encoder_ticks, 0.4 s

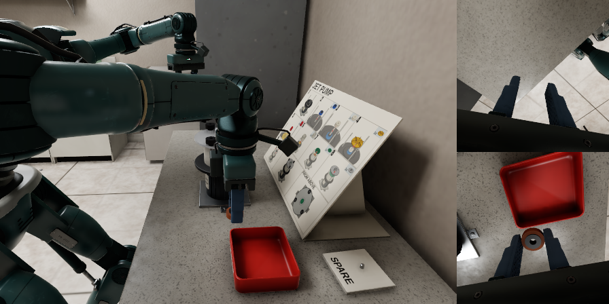R joints 98 39 -104 91 -83 80 -130, 504 -190 105, 0 1 -100, 1 -100 -1, 31. L joints 115 72 -100 114 103 -99 -17, 386 332 217, 0 -1 -100, -86 -51 1, 37. Torso joints 331. Base. Camera 462 -614 404, 6 92 -40, 100 -6 0
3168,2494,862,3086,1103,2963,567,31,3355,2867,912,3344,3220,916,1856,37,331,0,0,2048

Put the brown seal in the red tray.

3134,2472,867,2933,1100,2955,439,0,3355,2868,912,3344,3220,916,1856,37,331,0,0,2048
